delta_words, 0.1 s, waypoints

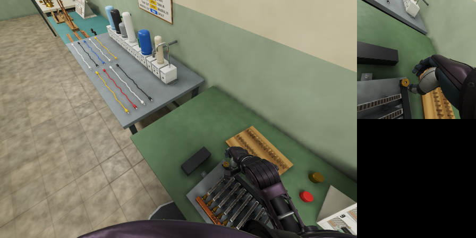R 208 558 199, -1 100 0, 2 0 100, 28, tips 13 19 104, 20 60 105, 5 60 105, -9 34 55, -18 33 50. Base. Camera 655, 0 80 59, 100 0 0

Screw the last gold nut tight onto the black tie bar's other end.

R up 2 tipaway 0 open 1t500500500i500500500m500500500r500500500l501500499 B500500500
